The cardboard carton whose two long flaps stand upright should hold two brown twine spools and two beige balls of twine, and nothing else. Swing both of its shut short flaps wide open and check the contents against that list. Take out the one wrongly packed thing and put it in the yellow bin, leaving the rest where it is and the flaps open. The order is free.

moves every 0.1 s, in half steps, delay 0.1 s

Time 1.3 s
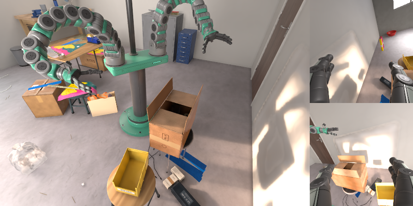C538 R426597420598519491488513402126t500425646i512574647m488574647e357545476 L594572476509527404409541503126t500575645i512426647m488426647e580521597

hold
R513506504499498502500t500506500i500494500m500494500
R532514511496494503500t500512500i500489500m500489500
R558522519493488505500t500511500i500489500m500489500
R578530526489484508500t500509499i500490499m500490499
R591536532487480509500t500507500i500489500m500489500
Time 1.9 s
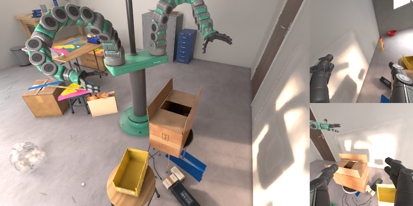C538 R433600423598521495492511401110t500436646i512563647m488563647e361545474 L594572476509527404409541503126t500575645i512426647m488426647e580521597

R595536532487480509500t500506500i500489500m500489500
R595538532489480510500t500506500i500488500m500488500
R596538535489480510500t500506500i500489500m500489500
R597538533488480512500t500507500i500489500m500489500
R596536530486480511500t500508500i500488500m500488500
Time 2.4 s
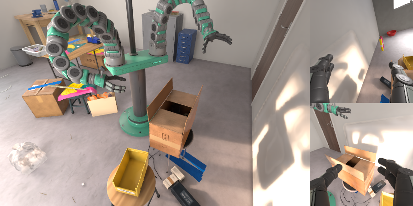C538 R461612433595530512513498401082t500446646i512545647m488545647e378545467 L594572476509527404409541503126t500575645i512426647m488426647e580521597

R597536533487480509500t500509500i500488500m500488500
R597538533487482509500t500509500i500495500m500495500e592496475
R597538533488482512500t500509500i500495500m500495500e597496478
R596538535488480512500t500509500e598500480
R597538533487480509500t500500499i500498500m500498500e601504484
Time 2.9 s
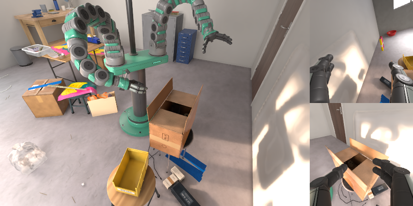C538 R485621441588540523530489405059t500458646i512534647m488534647e402545460 L594572476509527404409541503126t500575645i512426647m488426647e580521597

R595540534487480509500t500509498i500491498m500491498
R595544534487480509500t500503500i500499500m500499500
R593550533489482510500t500505500i500501500m500501500
R588556533489482510500
R582562532487482509500
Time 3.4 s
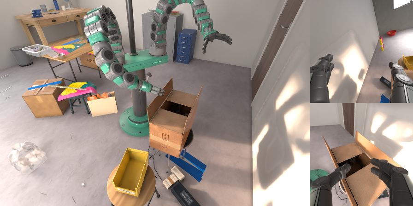C538 R514635452578552535551482416047t500466645i512531646m488531646e431548456 L594572476509527404409541503126t500575645i512426647m488426647e580521597

R578568533487482509500
R573572533487482509500
R566580529487482509500
R560586528487484509500
R552588529487484509500
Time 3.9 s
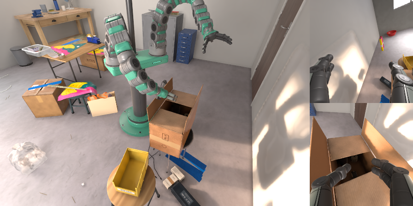C538 R533655460565563542567478429047t500467645i512532646m488532646e459558455 L594572476509527404409541503126t500575645i512426647m488426647e580521597

R546592529489486508500
R536578522490488506500
R524558516493492505500
R511536510496496505500
R503514504
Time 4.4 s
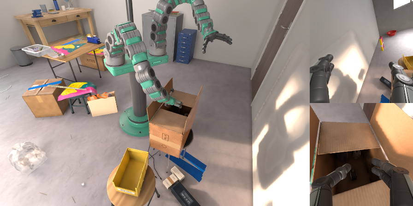C538 R543676467556570544576477439047t500467645i512532646m488532646e478572457 L594572476509527404409541503126t500575645i512426647m488426647e580521597

R500502500498500499500
hold
hold
R508508506
R519524516
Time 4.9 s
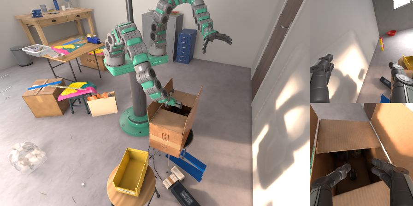C538 R543677467556570544576477440047t500467645i512532646m488532646e479573457 L594572476509527404409541503126t500575645i512426647m488426647e580521597

R533542524
R544554532
R548562538
R549564541
R549560537
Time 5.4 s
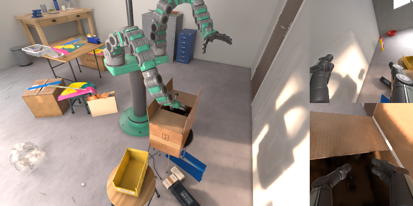C538 R554690475556570544577477440047t500467645i512532646m488532646e490584461 L594572476509527404409541503126t500575645i512426647m488426647e580521597

R545556535
R535532530
R523496522
R515462514
R509438509
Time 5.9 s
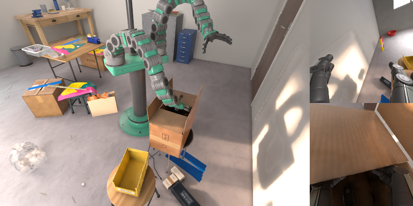C538 R564697483556570544576477440047t500467645i512532646m488532646e500593468 L594572476509527404409541503126t500575645i512426647m488426647e580521597

R506422510
R507414514501498503500
R511410523
R515412534503498504500
R522416542
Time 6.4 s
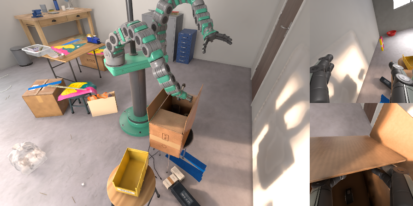C538 R566675488555571544577478440047t500467645i512532646m488532646e499574472 L594572476509527404409541503126t500575645i512426647m488426647e580521597

R526426552501496503500
R532436564502496501500e530442554
R536448573504496502500
R537464580503496504500
R542472584503496504500
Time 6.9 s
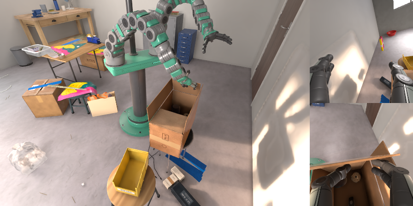C538 R573659502552572546579480441047t500467645i512532646m488532646e505556485 L594572476509527404409541503126t500575645i512426647m488426647e580521597

R544486585
R544500585502498501500
R542516584502496501500
R541530582501496503500
R539544576501498503500
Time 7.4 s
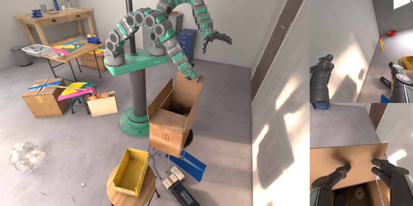C538 R586657528549572549581483444047t500467645i512532646m488532646e516554502 L594572476509527404409541503126t500575645i512426647m488426647e580521597

R534556567502498501500
R528568558502498501500
R522578551501498503500
R516572541501498503500
R511558528
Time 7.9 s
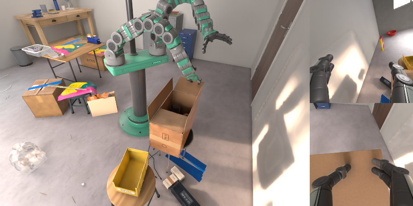C538 R594675544545573551583486446047t500467645i512532646m488532646e529568513 L594572476509527404409541503126t500575645i512426647m488426647e580521597

R507536514
hold
hold
R501500498500500500500
hold
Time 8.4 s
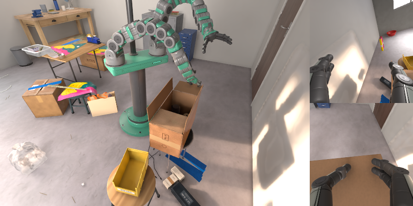C538 R595681547545573551583486446047t500467645i512532646m488532646e532575515 L594572476509527404409541503126t500575645i512426647m488426647e580521597

R500500500
R494492490496500503500
R483482474490498506500
R470472452481498511500
R458468435474498517500
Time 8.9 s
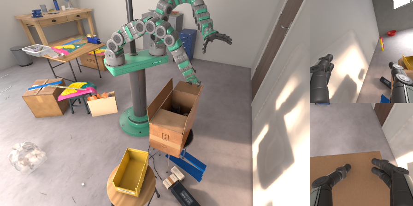C538 R592678543542577548584487447047t500467645i512532646m488532646e532572515 L594572476509527404409541503126t500575645i512426647m488426647e580521597

R451474426470498521500
R449482425469498523500
R450490429469498523500
R450500432467498522500
R452506433466498524500
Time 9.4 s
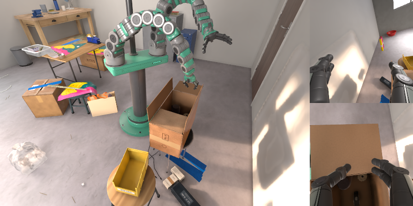C538 R579673523526593524587488452047t500467645i512532646m488532646e528557520 L594572476509527404409541503126t500575645i512426647m488426647e580521597

R454508434466498524500
R457510433467498522500
R455510432468500520500
R452510433466500519500
R454510434465500519500
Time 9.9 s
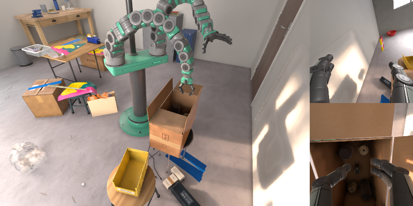C538 R567676503507600495590492456047t500467645i512532646m488532646e527557528 L594572476509527404409541503126t500575645i512426647m488426647e580521597

R454512434465500519500
R455512432466500519500
R454518429465500517500e501538507
R457524428465500517500e510542503
R459532427465500517500e513552491
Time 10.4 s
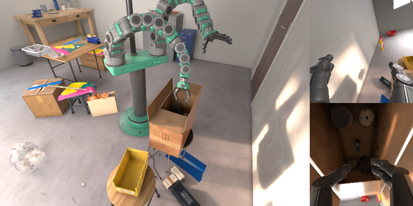C538 R554679484490593464591493459047t500467645i512532646m488532646e526566533 L594572476509527404409541503126t500575645i512426647m488426647e580521597

R460542426465500517500e514566480 L500500500
R462554426468500516500e512578470
R467558429472500513500e504586460
R474562434478500509500e501580452
R478562443e497568445
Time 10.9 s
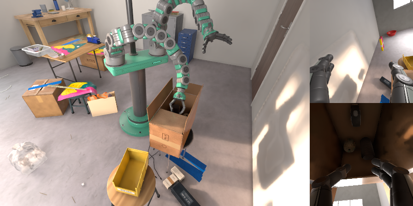C538 R544690465479578441591495460047t500467645i512532646m488532646e529584525 L594572476509527404409541503126t500575645i512426647m488426647e580521597

R479542455
R483510465499500502500
R491472478
R493444488
R492426489
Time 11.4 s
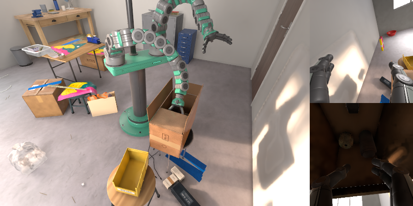C538 R540696453477574437592495460047t500467645i512532646m488532646e528591516 L594572476509527404409541503126t500575645i512426647m488426647e580521597

R493416486
R492410476
R484410468500500500500
R480416459
R477422447
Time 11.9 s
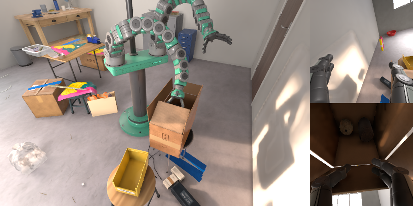C538 R537673448478574437592494461047t500467645i512532646m488532646e526571519 L594572476509527404409541503126t500575645i512426647m488426647e580521597

R470434437
R464448427
R461460419
R458472416
R457486413
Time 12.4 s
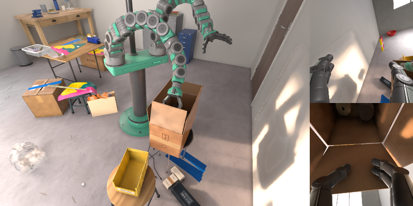C538 R528656427477575437592495461047t500467645i512532646m488532646e518558507 L594572476509527404409541503126t500575645i512426647m488426647e580521597

R457500413
R459514414
R460526417
R461544424
R464562432
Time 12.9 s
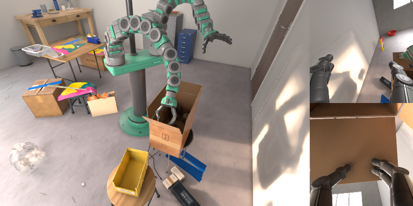C538 R516659404477575437592495460047t500467645i512532646m488532646e509561487 L594572476509527404409541503126t500575645i512426647m488426647e580521597

R470572441
R476580453
R481574465
R490560475
R495538487
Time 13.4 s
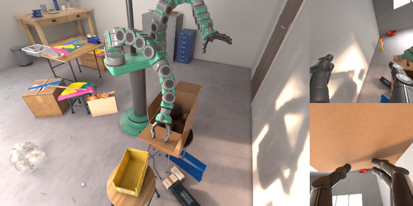C538 R510676391477574437592495460047t500467645i512532646m488532646e501578470 L594572476509527404409541503126t500575645i512426647m488426647e580521597

R497516496
R499504502
hold
Rt500499500i500501500m500501500
R506494512503500499500t500494500i500507500m500507500
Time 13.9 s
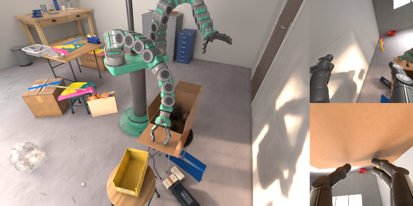C538 R509681389477574437592495461047t500467645i512532646m488532646e499583468 L594572476509527404409541503126t500575645i512426647m488426647e580521597

R512482530505500498500t500490500i500511500m500511500
R523470553511500496500
R534460572518502495500
R545464588524502496500
R546478598529502499500
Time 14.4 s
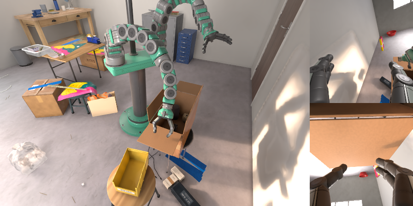C538 R514675400479579443592495460067t500458645i512542647m488542647e504573475 L594572476509527404409541503126t500575645i512426647m488426647e580521597

R549488597533504500500
R550502599538504500500
R550510599538504498500
R548512598537504498500
R546512599533502491500
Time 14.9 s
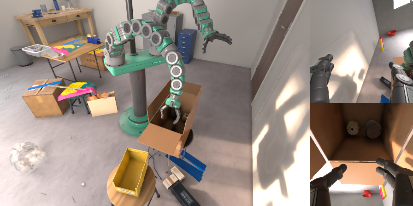C538 R527673430480594472590507458068t500457645i512542646m488542646e512562481 L594572476509527404409541503126t500575645i512426647m488426647e580521597

R546514599530502483500
R543526596530504479500
R539542590529504476500
R535564574526504477500
R526584561523504480500
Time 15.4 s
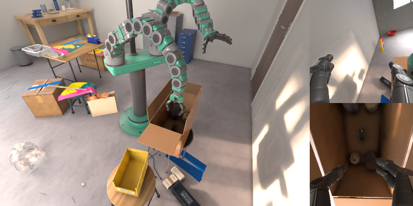C538 R539681456496600498591503458068t500457645i512542646m488542646e513561483 L594572476509527404409541503126t500575645i512426647m488426647e580521597

R519600544521502484500
R514606531519502487500
R508610521519502489500
R505610513515500492500
R504594506510500494500
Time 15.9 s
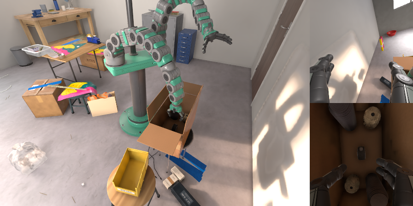C538 R544708466507598517590501456068t500457645i512542646m488542646e513583477 L594572476509527404409541503126t500575645i512426647m488426647e580521597

R502570505507500495500
R500542500504502495500
R501516498
hold
R500500500
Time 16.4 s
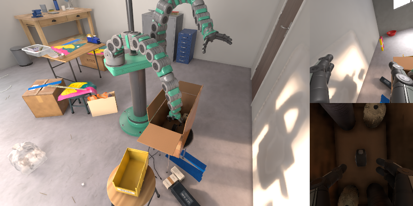C538 R544721467510597522590500456068t500457645i512542646m488542646e514599474 L594572476509527404409541503126t500575645i512426647m488426647e580521597

Rt500501500i500499500m500499500
R502510501t500505500i500495500m500495500
R503526504e506528510
R501542507t500505500i500495500m500495500
R501554512t500505500i500495500m500495500
R504558511t500505500i500495500m500495500
